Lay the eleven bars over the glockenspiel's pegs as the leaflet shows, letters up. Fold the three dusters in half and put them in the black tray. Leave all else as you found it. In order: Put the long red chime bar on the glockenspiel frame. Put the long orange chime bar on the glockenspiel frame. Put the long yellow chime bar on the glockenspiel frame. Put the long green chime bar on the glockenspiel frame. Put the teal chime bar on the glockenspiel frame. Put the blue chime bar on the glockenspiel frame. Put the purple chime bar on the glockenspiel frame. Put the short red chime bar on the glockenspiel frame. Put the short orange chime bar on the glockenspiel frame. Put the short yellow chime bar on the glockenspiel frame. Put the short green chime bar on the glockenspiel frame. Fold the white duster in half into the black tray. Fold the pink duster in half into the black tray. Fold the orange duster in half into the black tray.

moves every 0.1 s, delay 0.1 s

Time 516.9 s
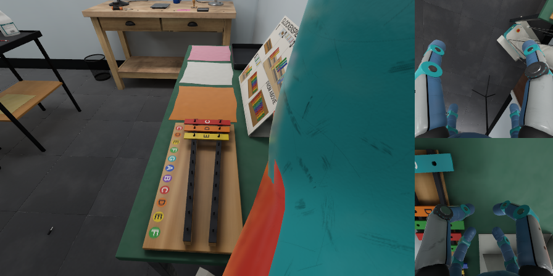C545 R580589331500600500434500575040t500473623i526500623m500527623r473500623e589465347 L376478220501600500549500587126t500573623i573500623m500427623r427500623e395451156 E440545

R539511516
R532510516
R526508515
R519507512
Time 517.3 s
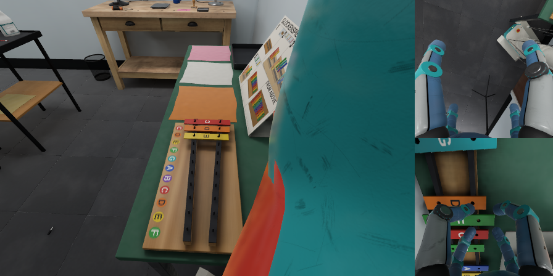C545 R593593337500600500434500575040t500473623i526500623m500527623r473500623e593466345 L376478220501600500549500587126t500573623i573500623m500427623r427500623e395451155 E440545

R513505509
R507502505
hold
hold
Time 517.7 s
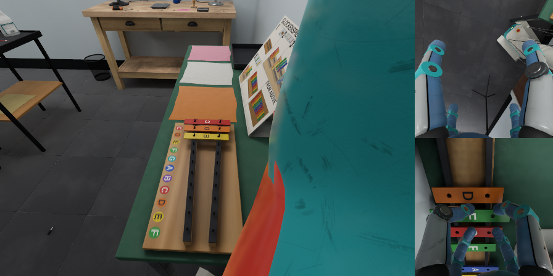C545 R598595340500600500434500575040t500473623i526500623m500527623r473500623e596469343 L376478220501600500549500587126t500573623i573500623m500427623r427500623e395451155 E440545

hold
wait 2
R500501501
R500503502
R500505502
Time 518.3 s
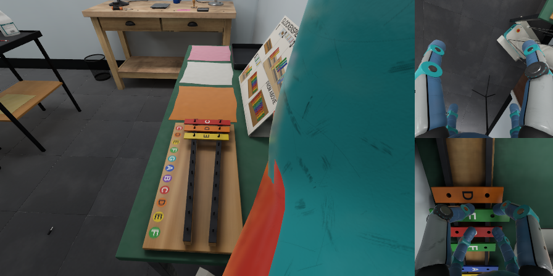C545 R598596340500600500434500575040t500473623i526500623m500527623r473500623e596469343 L376478220501600500549500587126t500573623i573500623m500427623r427500623e395451156 E440545

R500505501
R500505500
R501503499
R501502499t500497500i503500500m500503500r497500500
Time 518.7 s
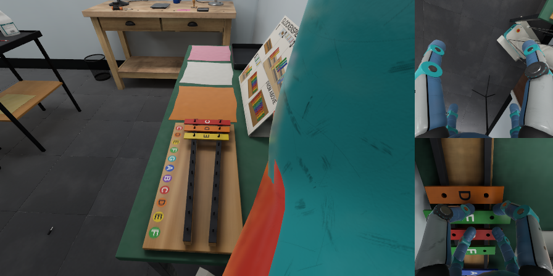C545 R598598341500600500434500575040t500473623i526500623m500527623r473500623e596471343 L376478220501600500549500587126t500573623i573500623m500427623r427500623e395451155 E440545

Rr496500500
Rt500496500m500504501
Rr496500501
Rm500501500
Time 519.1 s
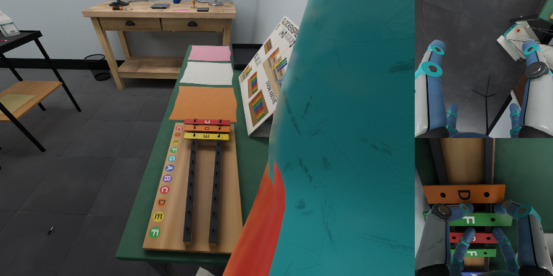C545 R598599341500600500434500575046t500470623i529500623m500530623r471500622e596472343 L376478220501600500549500587126t500573623i573500623m500427623r427500623e395451155 E440545

hold
Rr499500500
R500500500r501500500
hold
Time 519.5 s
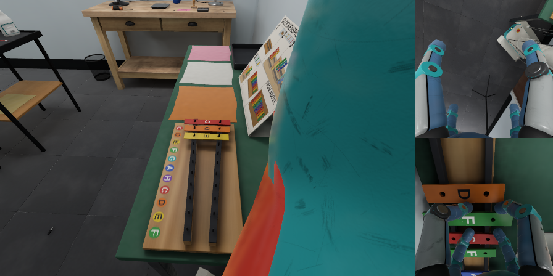C545 R598599341500600500434500575047t500470623i529500623m500530623r470500623e596472343 L376478220501600500549500587126t500573623i573500623m500427623r427500623e395451156 E440545

hold
Rt500500501
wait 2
Rt500502500i499500500m500498500r502500500
R501500499t500505498i495500499m500495499r505500499
Rt500511496i487500496m500488496r513500496
R501501499t500501499i499500500m500499500r501500500
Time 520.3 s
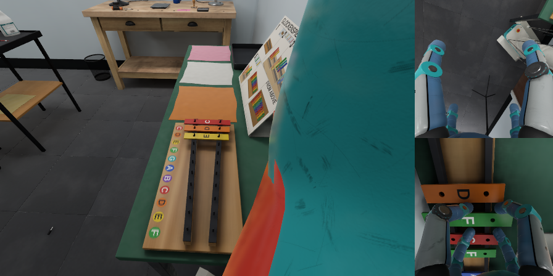C545 R598599341500600500434500575041t500473623i527500623m500527622r473500623e596473342 L376478220501600500549500587126t500573623i573500623m500427623r427500623e395451156 E440545

R501501500t500500501m500501501
R500501500t500502500i495500499m500496500r506500499
Rt500505499i491500498m500493498r509500497
Rt500507498i489500497m500490497r511500496
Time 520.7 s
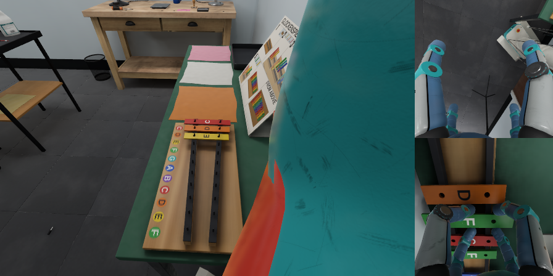C545 R598600341500600500434500575036t500475622i525500622m500525622r476500623e596473342 L376478220501600500549500587126t500573623i573500623m500427623r427500623e395451155 E440545

Rt500507497i490500496m500490496r511500496
Rt500508497i489500496m500489496r512500496
Rt500508497i487500495m500488496r513500495
Rt500509496i486500494m500487495r514500494
Rt500510496i485500494m500486495r515500494
Ri484500493m500485494r516500493
Rt500511495i483500492m500484493r518500492
Rt500512495i482500492m500483492
Rt500513494i481500491m500482491r520500491
Rt500514494i480500490m500481491r521500490
R501494500i478500489m500480490r522500489
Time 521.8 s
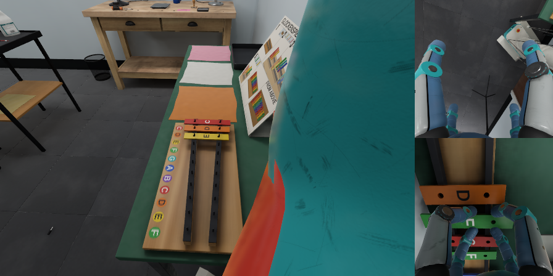C545 R598600341500600500434500575032t500477622i522500622m500522622r478500622e596473342 L376478220501600500549500587126t500573623i573500623m500427623r427500623e395451155 E440545

R500488499t500515493i477500488m500479489r523500488
R496483494t500516492m500477488r524500487
R491481489t500517492i476500487r525500487
R483481483500499501500
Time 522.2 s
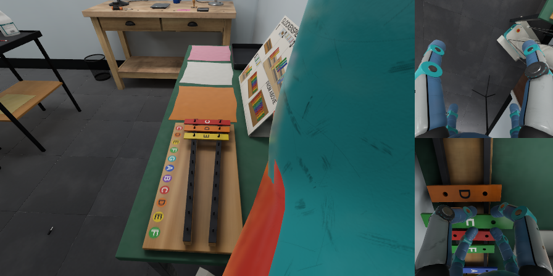C545 R597595339500600500434500575031t500478622i522500622m500522621r478500622e595469343 L376478220501600500549500587126t500573623i573500623m500427623r427500623e395451155 E440545

R476483478e489487508
R469486479
R464489485
R462491490
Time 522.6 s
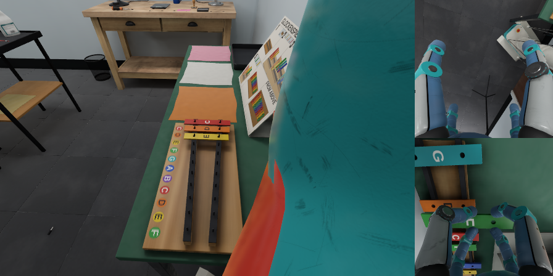C545 R585589331499600500433499574031t500478622i522500622m500522621r478500622e591464346 L376478220501600500549500587126t500573623i573500623m500427623r427500623e395451155 E440545

R461491495
R460492498
R460493501
R459493503
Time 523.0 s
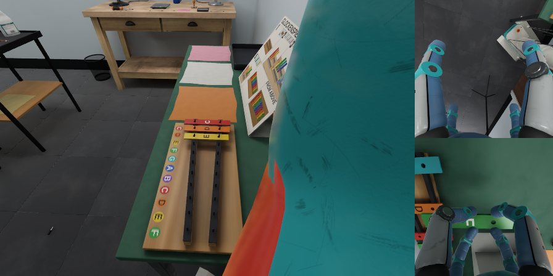C545 R567586329499600500433499574031t500478622i522500622m500522621r478500622e587464349 L376478220501600500549500587126t500573623i573500623m500427623r427500623e395451155 E440545

R459493504500501500500
R460494505
R460495505
R459496505
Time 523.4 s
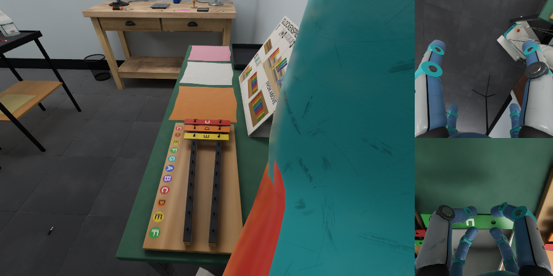C545 R547583331500600500433500575031t500478622i522500622m500522621r478500622e581468352 L376478220501600500549500587126t500573623i573500623m500427623r427500623e395451155 E440545

R458497505
R459497505e482515508
R459498504e480516508
R459499503
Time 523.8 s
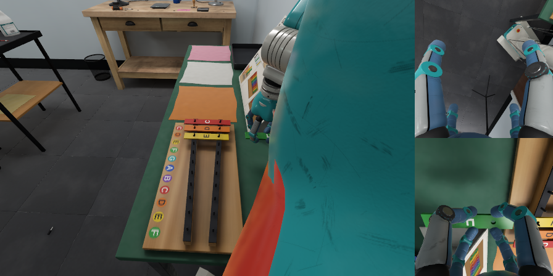C545 R531582333499600500433500574031t500478622i522500622m500522621r478500622e576472354 L376478220501600500549500587126t500573623i573500623m500427623r427500623e395451155 E440545

R459499502
R459498502
R458498502
R458498502500499500500
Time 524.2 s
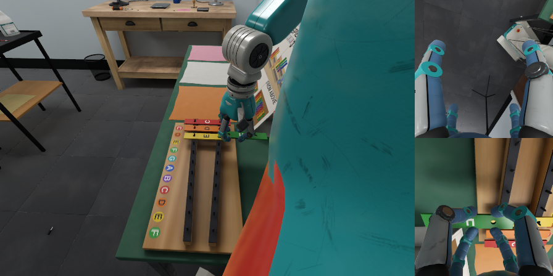C545 R511582334499600500433500574031t500478622i522500622m500522621r478500622e564483357 L376478220501600500549500587126t500573623i573500623m500427623r427500623e395451155 E440545

R460499502
R465502502
R472506501
R480508501i475499486r525499486
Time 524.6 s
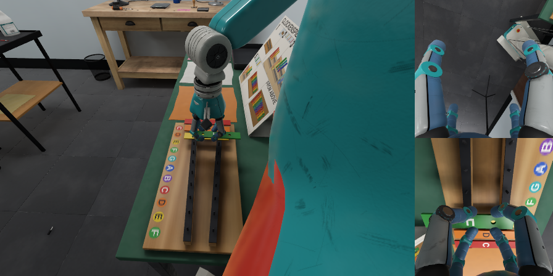C545 R497583335500600500433500574031t500478622i522500622m500522621r478500622e555489358 L376478220501600500549500587126t500573623i573500623m500427623r427500623e395451155 E440545

R486507501e486508499
R493504500
hold
R501499499
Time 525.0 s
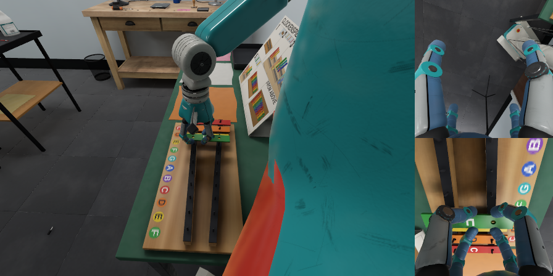C545 R491586335500600500433500574031t500478622i522500621m500522621r478500622e549493357 L376478220501600500549500587126t500573623i573500623m500427623r427500623e395451155 E440545

hold
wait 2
R501499500
R501502501
R501504501
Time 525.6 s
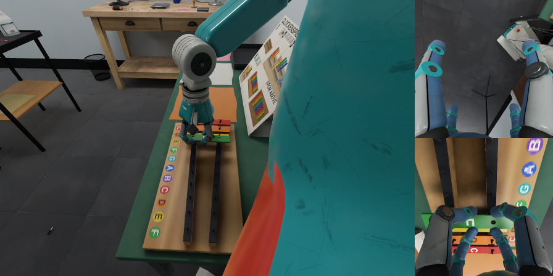C545 R492587335500600500433500574031t500478622i522500621m500522621r478500622e549493357 L376478220501600500549500587126t500573623i573500623m500427623r427500623e395451155 E440545

R500503500t500517491i475499487m500477488r525499486
R500502500
R501502500
R501502500
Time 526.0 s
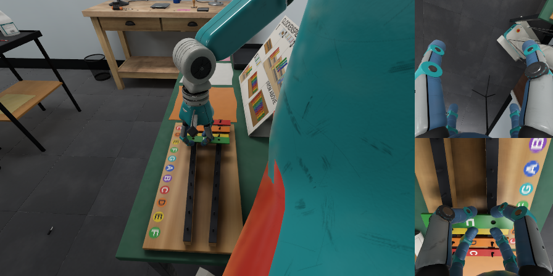C545 R491589336500600500433500574031t500478622i522500622m500522621r478500622e549494357 L376478220501600500549500587126t500573623i573500623m500427623r427500623e395451155 E440545

R501503499
R501504499
R501504500
R500503500
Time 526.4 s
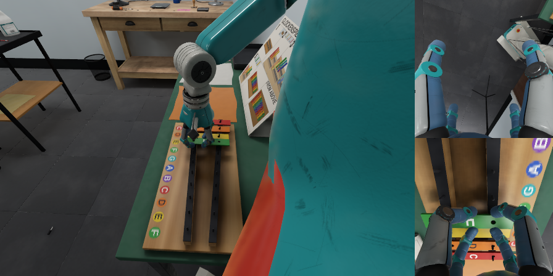C545 R492591336500600500433500574031t500478622i522500622m500522621r478500622e549495356 L376478220501600500549500587126t500573623i573500623m500427623r427500623e395451155 E440545

R500501499
R501500499
hold
hold
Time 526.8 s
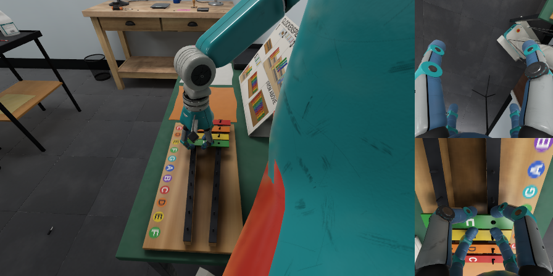C545 R491592336500600500433500574031t500478622i522500622m500522621r478500622e548496356 L376478220501600500549500587126t500573623i573500623m500427623r427500623e395451155 E440545

R501498500t500515492i478499488m500479489r523499488
Rt500507497i489499496m500490496r511499496
Rt500499500i500500501m500500501r500500501
Rt500498500i501500500m500502500r498500500
Rt500498500i502500500m500503500r497500500
Rt500498500i502500499r498500499
R500498500
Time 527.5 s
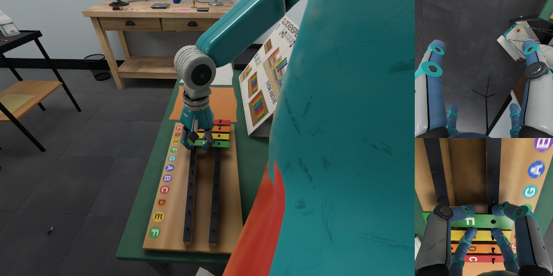C545 R492592336500600500433500574037t500475622i525500623m500525622r476500622e548496356 L376478220501600500549500587126t500573623i573500623m500427623r427500623e395451155 E440545

Rr498500500
Ri501500500r498500500
R501498499t500499501i502500501m500502501r497500501
hold
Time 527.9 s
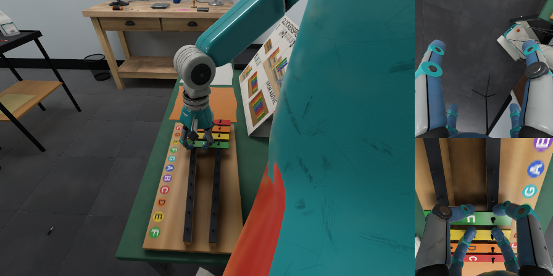C545 R491591336500600500433500574039t500474622i526500622m500526622r474500622e548496356 L376478220501600500549500587126t500573623i573500623m500427623r427500623e395451155 E440545

R501498500t500498501i502500501m500502501
Rr498500501
Rt500499500
R500498500i501500500m500501500r498500501
R501493500r497500501
R502487499t500501500i499500500m500499500r499500500
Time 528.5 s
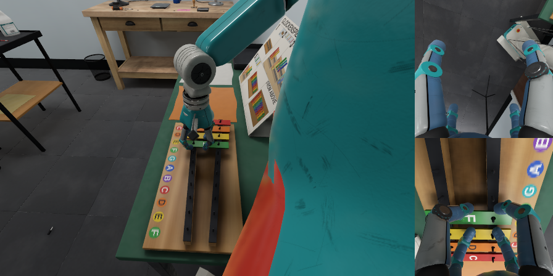C545 R491591336500600500433500574043t500472623i528500623m500528623r472500623e549495356 L376478220501600500549500587126t500573623i573500623m500427623r427500623e395451155 E440545

R509482499i499500500m500499500r501500500
R518481498m500500501
R530486498500501500500m500501500r501500500
R539492498t500499500i501500500
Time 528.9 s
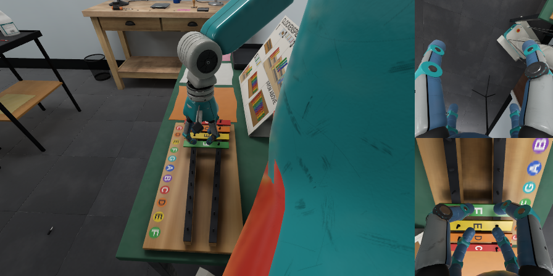C545 R495585336500600500433500574041t500472623i528500623m500527623r472500623e553491357 L376478220501600500549500587126t500573623i573500623m500427623r427500623e395451155 E440545

R545496498
R546498499
R545498499
R545499498
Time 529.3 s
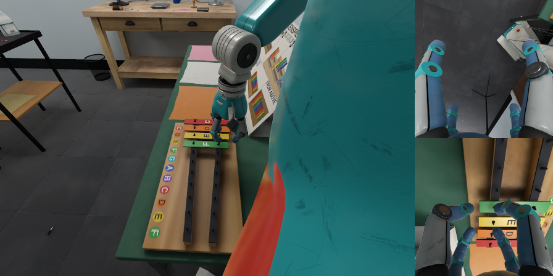C545 R516583335500600500433500574043t500472623i528500623m500528623r472500623e568480356 L376478220501600500549500587126t500573623i573500623m500427623r427500623e395451156 E440545

R544499495
R544499492
R544499489
R543500486
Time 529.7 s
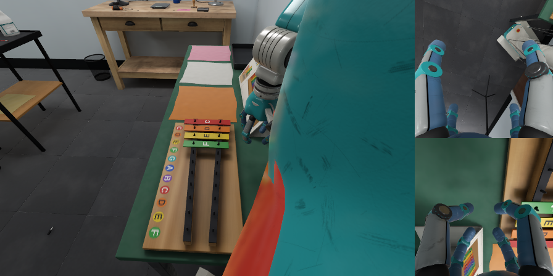C545 R535583333500600500433500575043t500472623i528500623m500528623r472500623e578472354 L376478220501600500549500587126t500573623i573500623m500427623r427500623e395451156 E440545

R541501483
R541503482
R541504481
R541504481
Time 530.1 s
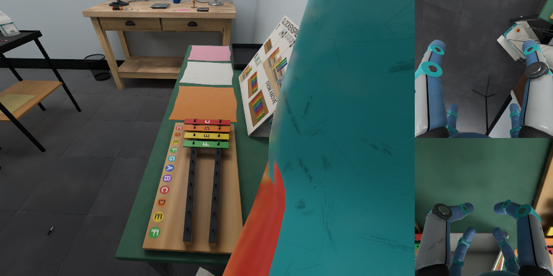C545 R553584325500600500433500575043t500472623i528500623m500528623r472500623e584468350 L376478220501600500549500587126t500573623i573500623m500427623r427500623e395451156 E440545

R540504481e510500494
R540505482
R540506484
R542507485
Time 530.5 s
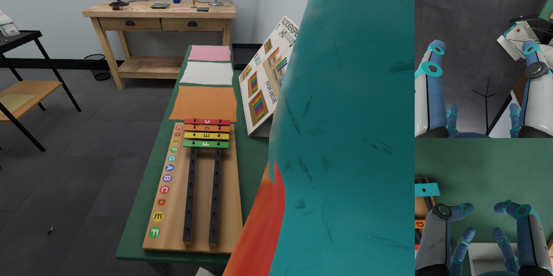C545 R570586318500600500434500575043t500472623i528500623m500528623r472500623e590468347 L376478220501600500549500587126t500573623i573500623m500427623r427500623e395451156 E440545

R542509487500498500500
R540511489
R535512492500498500500
R529511495500498500500
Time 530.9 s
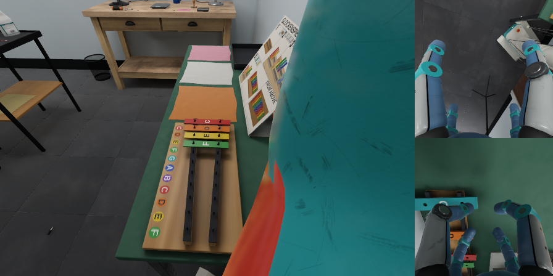C545 R586590313500600500433500574043t500472623i528500623m500528623r472500623e595471344 L376478220501600500549500587126t500573623i573500623m500427623r427500623e395451156 E440545

R521509496
R515506497500499500500
R507503499
hold
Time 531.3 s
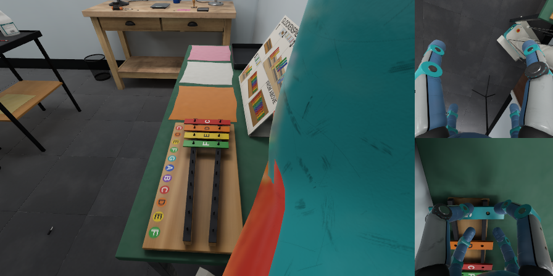C545 R596594311499600500431500572043t500472623i528500623m500528623r472500623e599474340 L376478220501600500549500587126t500573623i573500623m500427623r427500623e395451156 E440545

R500499500
hold
hold
R501501499
R501504499
